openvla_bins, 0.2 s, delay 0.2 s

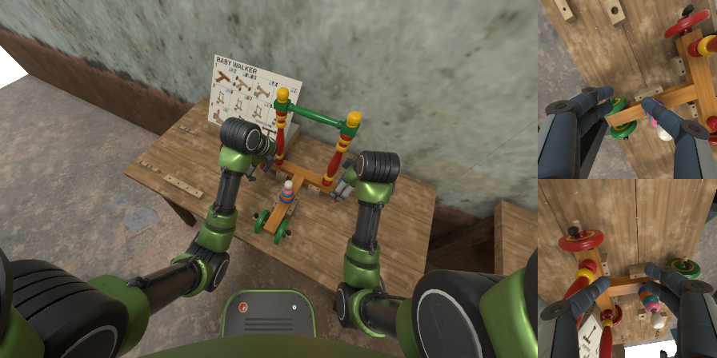R 231 31 733, -24 48 84, -49 69 -53, 44, tips 0 -31 145, 12 30 147, -12 30 147. L -33 -24 729, -12 48 87, 84 -41 35, 35, tips 0 26 145, 12 -26 147, -12 -26 147. Base. Head 0 57. Camera 841, 0 -54 -84

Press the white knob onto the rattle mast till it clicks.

128 128 128 128 128 128 89 128 128 128 128 128 128 128 128 128 124 127 128 127 127 127 71 128 128 128 128 128 128 128 128 128 128 128 128 128 128
